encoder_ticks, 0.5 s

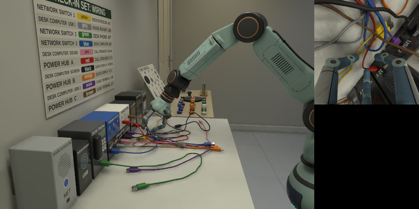R joints 20 23 97 44 22 -58, 603 -163 32, 54 3 -84, 84 3 54, 43, tips 0 -29 146, 26 15 147, -26 16 147. Torso joints 115. Base. Camera 354 903 381, 18 -96 -22, -98 -19 -1
2273,2314,3153,2550,2302,1389,43,0,-29,146,26,15,147,-26,16,147,115,0,0,2048

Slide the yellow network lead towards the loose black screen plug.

2301,2317,3150,2576,2319,1345,44,0,-31,146,26,15,147,-26,16,147,115,0,0,2048
